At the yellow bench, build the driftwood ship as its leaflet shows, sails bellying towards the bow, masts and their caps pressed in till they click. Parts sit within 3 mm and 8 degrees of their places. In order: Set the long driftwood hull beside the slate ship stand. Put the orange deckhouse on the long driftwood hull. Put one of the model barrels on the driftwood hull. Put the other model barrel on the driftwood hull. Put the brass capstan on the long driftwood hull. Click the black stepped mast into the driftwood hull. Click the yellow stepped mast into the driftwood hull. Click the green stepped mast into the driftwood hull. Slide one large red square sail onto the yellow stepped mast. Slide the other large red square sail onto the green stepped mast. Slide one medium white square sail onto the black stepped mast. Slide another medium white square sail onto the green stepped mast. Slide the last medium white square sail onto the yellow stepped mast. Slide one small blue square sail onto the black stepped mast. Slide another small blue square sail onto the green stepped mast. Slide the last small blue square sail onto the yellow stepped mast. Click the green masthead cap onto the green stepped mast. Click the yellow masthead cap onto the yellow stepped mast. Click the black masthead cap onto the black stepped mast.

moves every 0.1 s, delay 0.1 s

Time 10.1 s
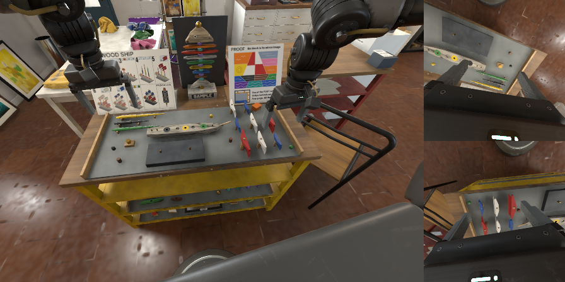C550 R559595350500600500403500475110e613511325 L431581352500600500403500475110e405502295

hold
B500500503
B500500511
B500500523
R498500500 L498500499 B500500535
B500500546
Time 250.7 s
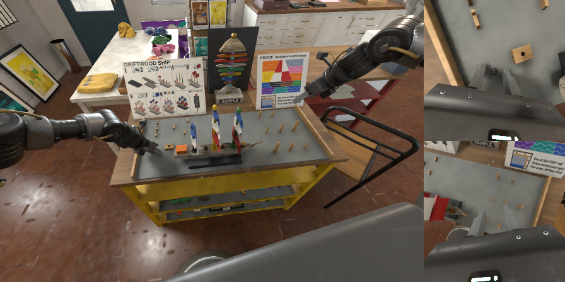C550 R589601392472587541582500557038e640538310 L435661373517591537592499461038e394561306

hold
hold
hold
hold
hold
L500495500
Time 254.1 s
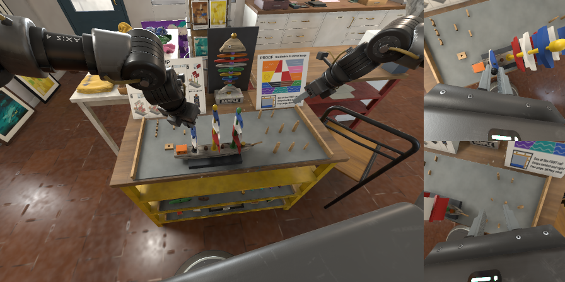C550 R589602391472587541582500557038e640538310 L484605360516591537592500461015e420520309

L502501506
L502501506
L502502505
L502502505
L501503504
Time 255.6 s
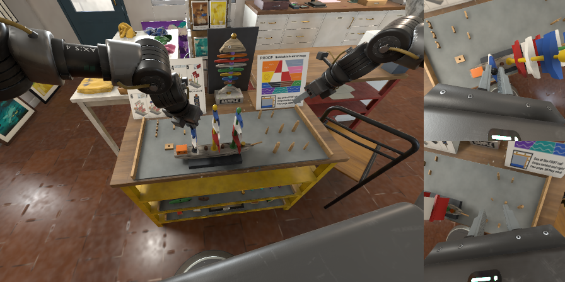C549 R589601392472587541582500557038e640538311 L485609364517591538592500461015e422524312

L500499500
hold
hold
hold
hold
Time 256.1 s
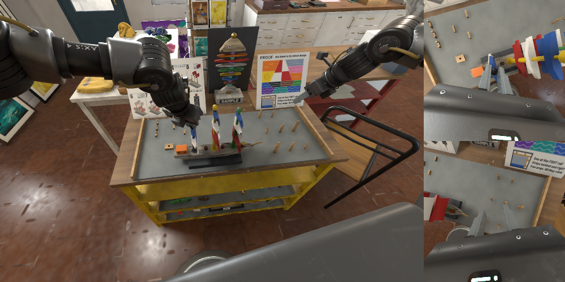C550 R589601391472587541582500557038e640538310 L485609363516591537592500461015e423524311

L500499500500500500523
hold
hold
hold
hold
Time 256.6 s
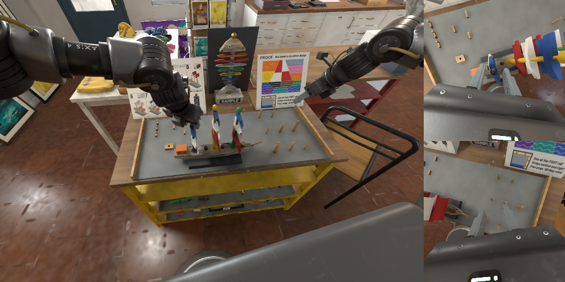C550 R589602391472587541582500557038e640538310 L485609363516591537592500461038e423524311

hold
L499491500500500500522
L499480499
L495467498
L489459496
L477453494
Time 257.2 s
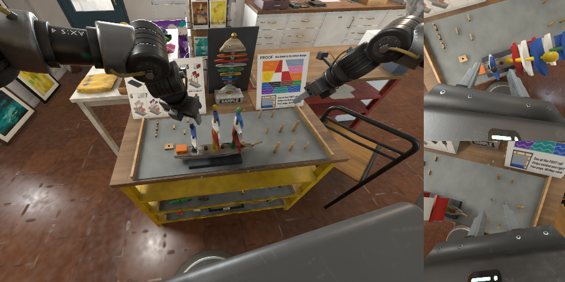C550 R589602391472587541582500557038e640538310 L484600363516591538592500461060e422519309

L467454492e471468477
L464458491
L467466491
L475480493
L483491495
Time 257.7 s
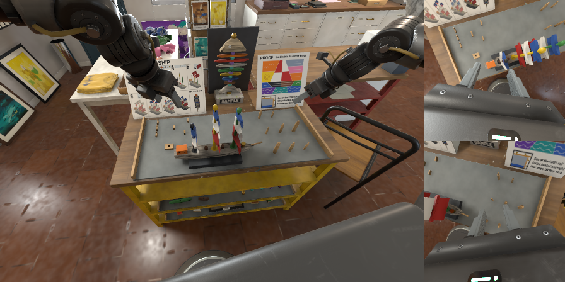C549 R589601392472587541582500557038e640538310 L469579359516591538592500461060e410505299

L492498498
L497500500
hold
hold
hold
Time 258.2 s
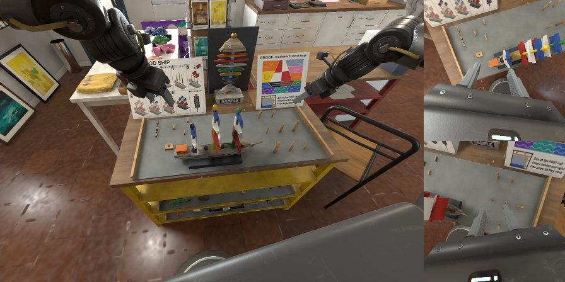C550 R589602391472587541582500557038e640538310 L465578358516591537592500461060e405504297

hold
hold
hold
hold
hold
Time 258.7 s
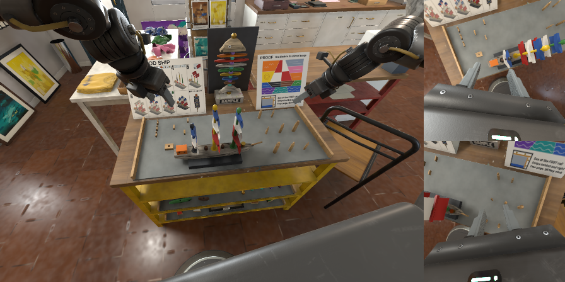C550 R589602391472587541582500557038e640538310 L466579358516591537592500461060e405504297

done
